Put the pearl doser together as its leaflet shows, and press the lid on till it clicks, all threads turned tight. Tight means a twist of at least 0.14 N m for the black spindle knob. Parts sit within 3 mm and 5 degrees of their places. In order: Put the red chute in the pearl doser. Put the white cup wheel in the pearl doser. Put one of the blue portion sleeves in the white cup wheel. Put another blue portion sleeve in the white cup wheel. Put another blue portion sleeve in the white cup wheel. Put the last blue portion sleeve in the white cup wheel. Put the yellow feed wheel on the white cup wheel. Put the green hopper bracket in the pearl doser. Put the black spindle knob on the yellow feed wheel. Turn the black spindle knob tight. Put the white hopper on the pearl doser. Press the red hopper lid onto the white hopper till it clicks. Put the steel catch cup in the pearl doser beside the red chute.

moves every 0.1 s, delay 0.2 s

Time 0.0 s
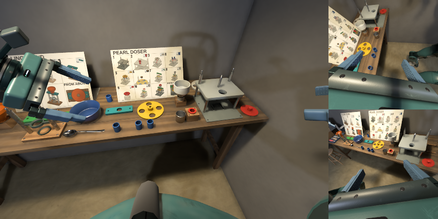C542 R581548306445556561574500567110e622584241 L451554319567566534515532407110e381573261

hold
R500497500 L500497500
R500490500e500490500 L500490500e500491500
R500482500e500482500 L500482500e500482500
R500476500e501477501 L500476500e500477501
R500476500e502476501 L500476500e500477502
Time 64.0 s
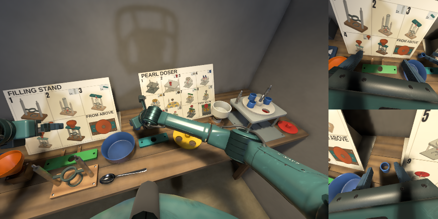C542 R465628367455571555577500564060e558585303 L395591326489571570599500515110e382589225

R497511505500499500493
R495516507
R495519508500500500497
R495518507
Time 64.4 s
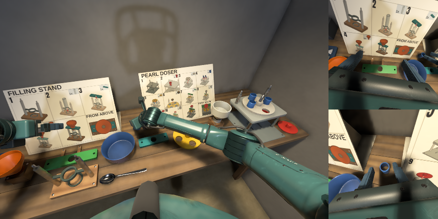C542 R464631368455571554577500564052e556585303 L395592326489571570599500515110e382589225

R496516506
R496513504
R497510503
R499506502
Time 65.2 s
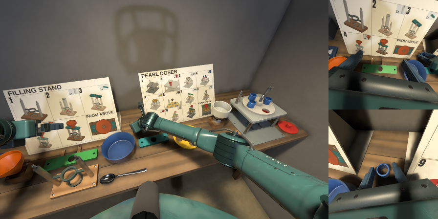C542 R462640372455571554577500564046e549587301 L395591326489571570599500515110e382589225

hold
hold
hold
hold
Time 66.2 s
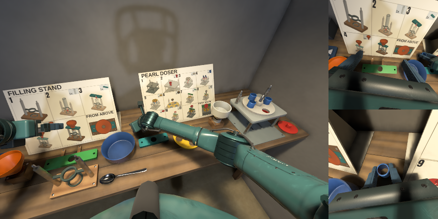C542 R462638371455571555577500564032e549587302 L395592326489571570599500515110e382589225

R542475485499506500500
R550478487500508500500
R554480490500509500500
R556481491500509500500
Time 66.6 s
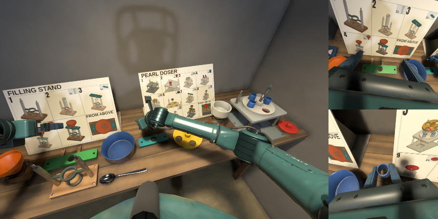C542 R475627366458571557581500559032e564585303 L395591326489571570599500515110e382589225

R556481491500509500500
R556481491500509500500e545490486
R556481491499510500500e543487485
R556481490499510500500e541486483
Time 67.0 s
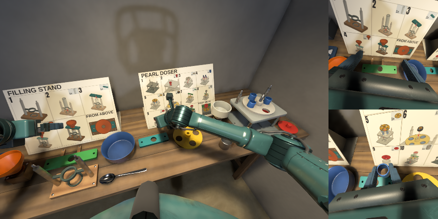C542 R498619362466570562587500548032e584585298 L395591326489571570599500515110e382589225

R556481490500510500500e540485480
R556481491500510500500
R556481492500509500500
R557482492499509500500
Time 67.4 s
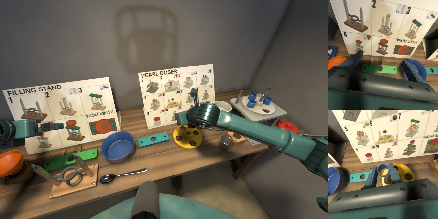C542 R522611358475570566593500536032e602579290 L395591326489571570599500515110e382589225

R558485495499510499500
R558488498500510499500
R559491503500510500500
R559493506500510500500e524472473
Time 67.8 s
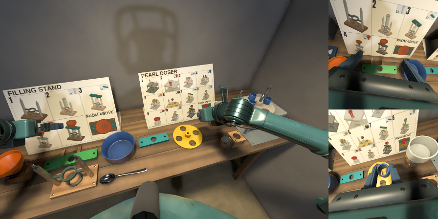C542 R549603355486571569598500521032e620568276 L395591326489571570599500515110e382589225

R559497510500510500500e519474476
R558500513500510500500
R558503515500510500500
R558503516501509500500
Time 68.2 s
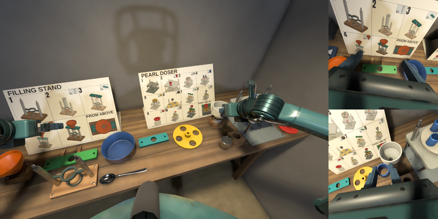C542 R570602358494571570600500508032e627559268 L395591326489571570599500515110e382589225

R558503517500509499500
R558504516500510499500
R557504516500510500500
R557503516501509500500
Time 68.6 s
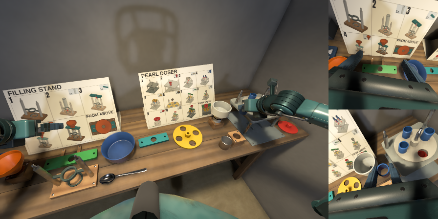C542 R594603365504571570600500495032e630554262 L395591326489571570599500515110e382589225

R556503516501509500500
R552503515500509500500
R540502512500507500500
R527500508500505499500
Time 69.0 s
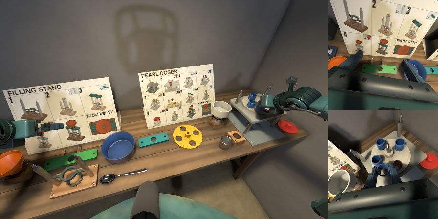C542 R618605372513571569598500481032e631553261 L395591326489571570599500515110e382589225

R513500503
R504501501
hold
hold
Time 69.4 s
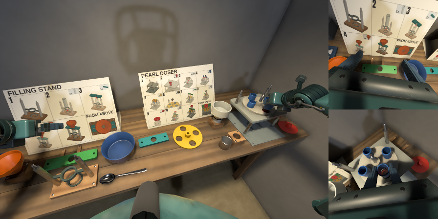C542 R628606374517571568597500476032e630554263 L395591326489571570599500515110e382589225

hold
R499503499
R500507499
R500509500
R500508500
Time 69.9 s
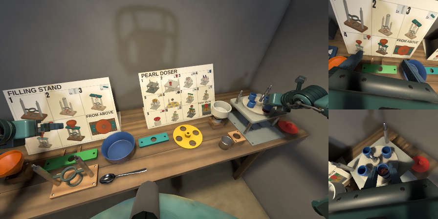C542 R628607374518571568597500476032e630555263 L395591326489571570599500515110e382589225

R500508500
R500508499
R500507500
R500505500
